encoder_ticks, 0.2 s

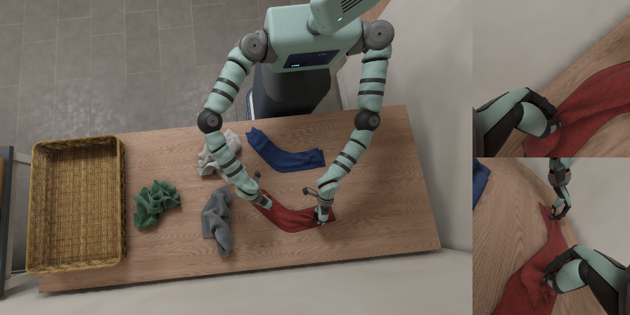R joints 83 56 -92 71 125 -36 -20, 633 -214 23, 0 0 -100, 69 73 0, 0, tips 13 38 102, 18 48 106, 1 43 103. L joints 82 12 -68 39 48 -55 83, 720 1 22, 17 -10 -98, -98 -8 -16, 2, tips 14 -34 103, 18 -48 105, 4 -48 104. Torso joints 213. Base. Camera 650 -328 1186, -20 1 -98, 10 100 -1
2996,2683,1002,2851,3471,1640,1822,0,13,38,102,18,48,106,1,43,103,2976,2183,1272,2492,2596,1426,2993,2,14,-34,103,18,-48,105,4,-48,104,213,0,0,2048

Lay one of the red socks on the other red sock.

2988,2677,1005,2844,3470,1643,1816,0,18,67,84,16,24,93,4,35,99,2969,2191,1276,2503,2601,1435,2987,0,15,-49,97,17,-37,100,3,-44,102,213,0,0,2048
